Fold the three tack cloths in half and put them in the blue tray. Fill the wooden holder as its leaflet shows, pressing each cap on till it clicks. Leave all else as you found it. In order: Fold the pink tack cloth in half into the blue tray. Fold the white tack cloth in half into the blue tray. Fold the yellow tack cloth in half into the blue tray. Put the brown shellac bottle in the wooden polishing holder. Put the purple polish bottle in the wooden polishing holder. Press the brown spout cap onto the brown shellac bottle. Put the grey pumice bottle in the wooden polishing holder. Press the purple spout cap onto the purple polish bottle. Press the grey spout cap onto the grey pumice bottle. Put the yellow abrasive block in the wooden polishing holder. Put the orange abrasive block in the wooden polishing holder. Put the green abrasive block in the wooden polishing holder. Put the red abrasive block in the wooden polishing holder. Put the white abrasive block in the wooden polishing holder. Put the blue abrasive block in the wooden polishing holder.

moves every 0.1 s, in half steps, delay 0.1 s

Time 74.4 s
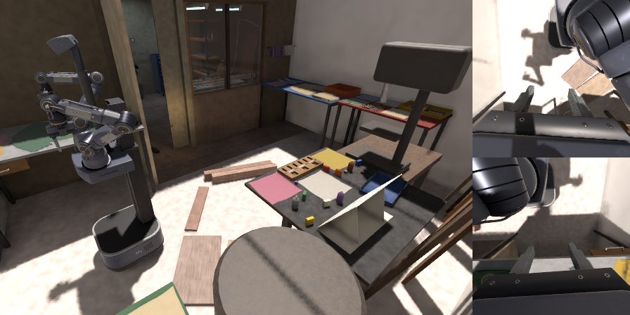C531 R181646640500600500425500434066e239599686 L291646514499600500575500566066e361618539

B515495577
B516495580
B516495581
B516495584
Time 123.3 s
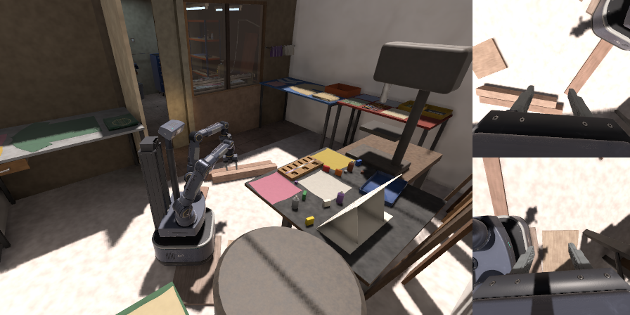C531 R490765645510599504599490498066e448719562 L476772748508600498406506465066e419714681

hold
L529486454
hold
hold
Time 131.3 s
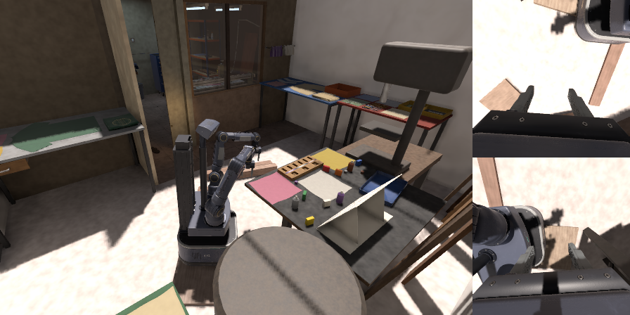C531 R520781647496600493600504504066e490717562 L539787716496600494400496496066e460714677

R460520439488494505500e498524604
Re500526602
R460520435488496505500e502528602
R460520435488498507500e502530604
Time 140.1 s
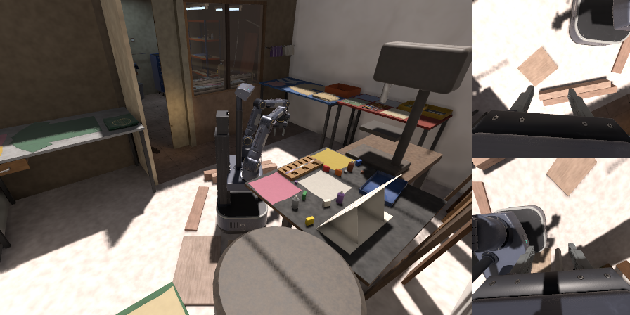C531 R594732734497600493600503502066e556673670 L614738802496600494400496498066e550669765

R498456498e500458502 L498456500e502458500
R498458498e500458502 L498458500e502458500
R498456498e502458502 L498454498e502456500
R498456498e502458500 L498454498e502458500
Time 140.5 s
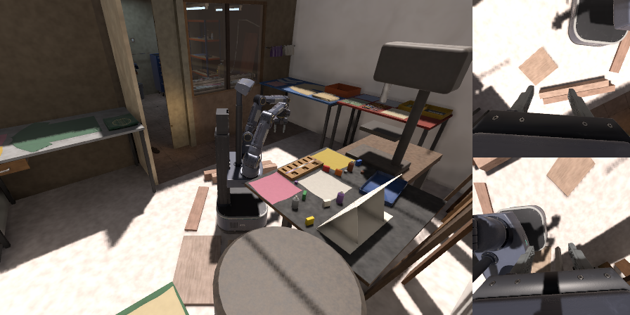C531 R594723734497600493600504502066e556664670 L614729802496600494400496498066e550660765

R498454498e502458502 L498454498e502458500
R498456498e500458502 L498456498e502458500
R498456500e500458502 L498456498e502458500
R498454498e502458502 L498454498e502458500
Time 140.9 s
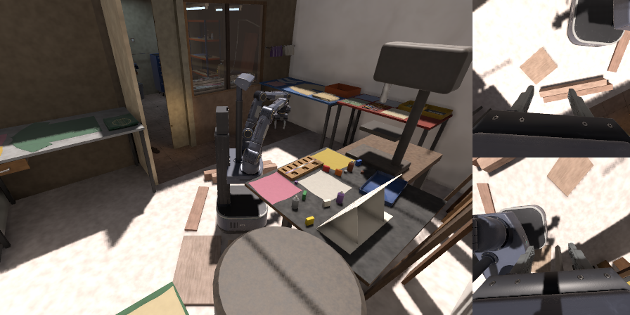C531 R594714734497600493600503502066e556655670 L614720802496600494400496498066e550651765

R498458498e502460502 L498456498e502458500
R498460498e502460502 L498458498e502458500
R498460498e502458502 L498458498e502458500
R498456498e502458502 L498456498e502458500
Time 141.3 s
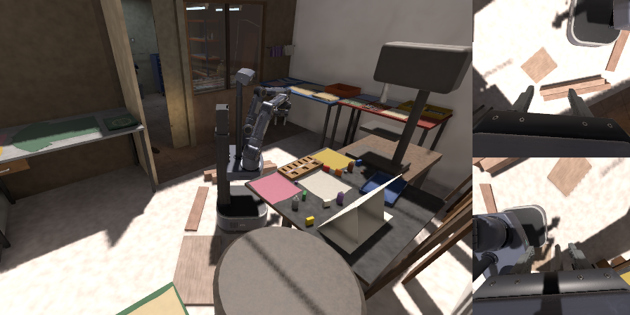C531 R594705734497600493600503502066e556646670 L614711802496600494400496498066e550642765

R498454498e502458502 L498454498e502458500
R498454498e502458502 L498454498e502458500
R498458498e500460502 L498456498e502460500
R498458498e500460502 L498456498e502460500
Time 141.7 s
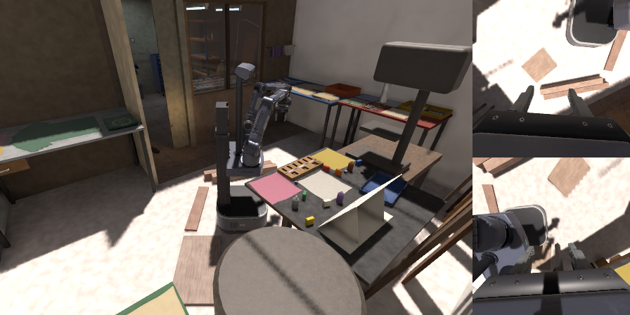C531 R594696734497600493600503502066e556637670 L614702802496600494400496498066e550633765

R498458498e502460502 L498456498e502460500
R498458498e502460502 L498458498e502458500
R498460498e502458502 L498462498e502458500
R498466498e502458502 L498466498e504458500
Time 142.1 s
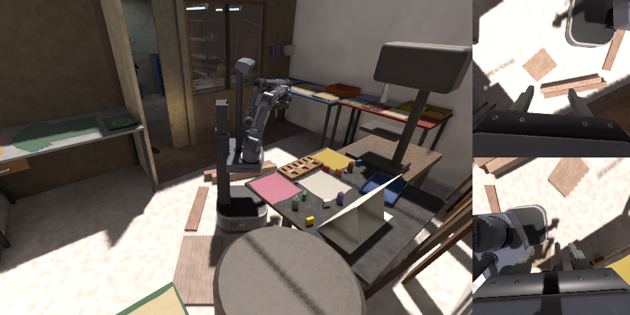C531 R594687734497600493600503502066e556628670 L614694802496600494400496498066e550625765

R498474498e502466502 L498474498e504466500
R498482498e502480502 L498480498e502480500
R498490498e500492502 L498488498e502492500
Re500498500
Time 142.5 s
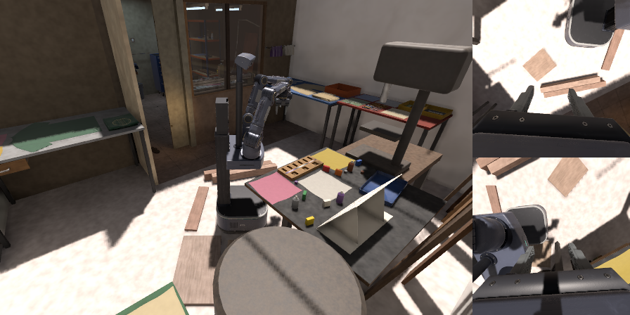C531 R594682734497600493600503502066e556621671 L614688802496600494400496498066e551617765

hold
hold
R498494498 L496494498
R498486498e500490502 L496484498e502488500
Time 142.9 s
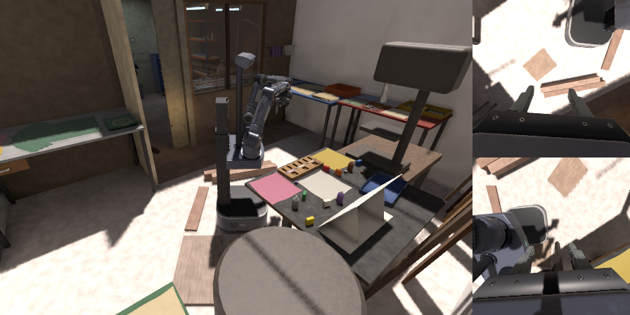C531 R594681734497600493600503502066e556621670 L614688802496600494400496498066e551617765

R496472498e500474502 L498470498e502474500
R496456498e502462500 L498456498e502462502
R498444498e502458500 L498446498e502458502
R498446496e502458502 L498446498e502458500
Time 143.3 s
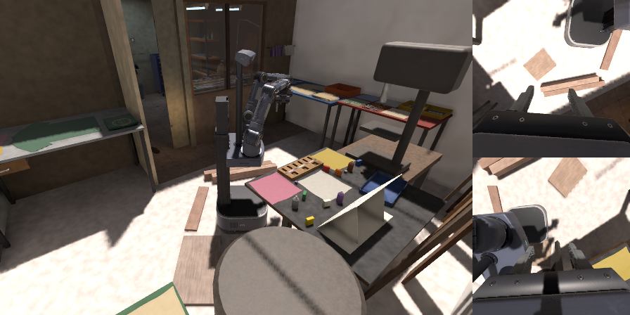C531 R594675734497600493600503502066e556616670 L614681802496600494400496498066e550612765

R498454498e500460502 L498454498e502458500
R498456498e500458502 L498454498e502458500
R498456498e502458502 L498454498e502458500
R498458498e502458502 L498456498e502458500
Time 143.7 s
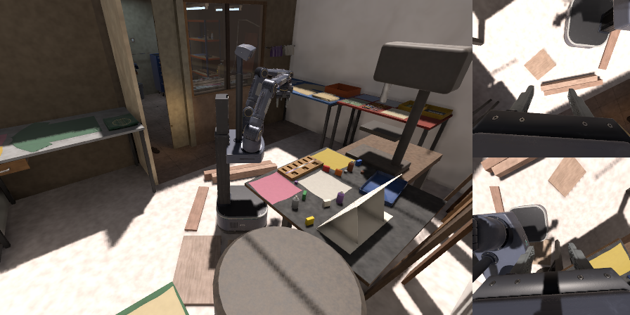C531 R594665734497600493600503502066e556607670 L614671802496600494400496498066e550603765

R498458498e502458502 L498458498e502458500
R498462498e502458502 L496462498e504458500
R496474498e502464502 L496474498e504464500
L498488498
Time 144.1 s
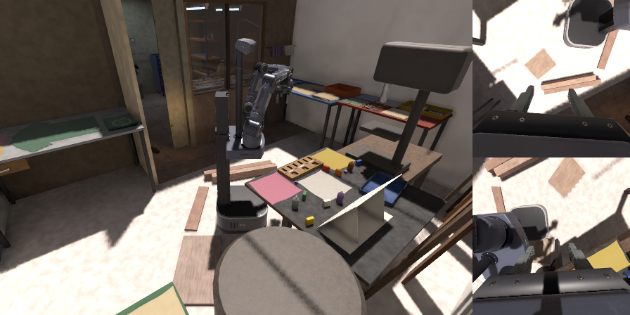C531 R594657734497600493600503502066e556596670 L614663802496600494400496498066e550592765

hold
hold
hold
R498496498
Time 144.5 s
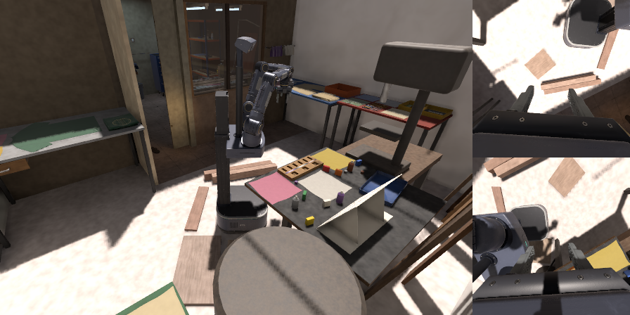C531 R594657734497600493600503502066e556596670 L614663802496600494400496498066e551592765

R501500486 L497498486
R505510454 L499506448
R509516420502500500497 L499514412502500500497
R512520407 L501516394
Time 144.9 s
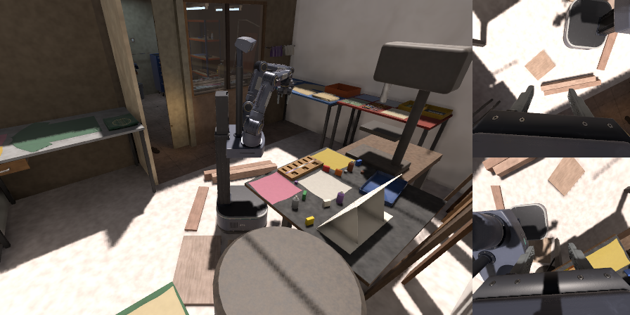C531 R595658729497600493600504502066e556594667 L615664796496600494400496498066e549591764

R514520405 L499516394500500498500
R512522411500500498500 L500516400500500498500
R512522411 L500518400
R512522409 L500518396502500500497
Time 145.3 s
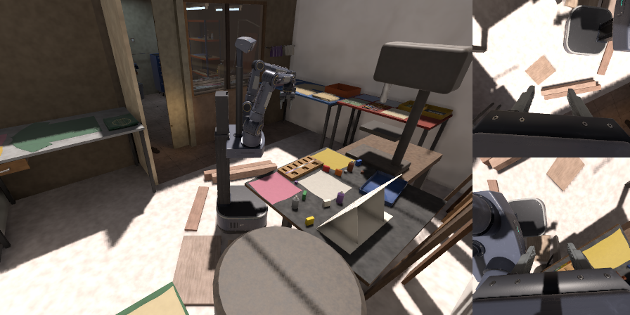C531 R598663709497600494600503502063e554589653 L615668775497600495400497498063e543589762

R512520409502500500496 L500516396500500500496
R512520407 L498516396500500498500
R512520409500500498500 L498516398
R512522409500500498500 L498518396e516496469
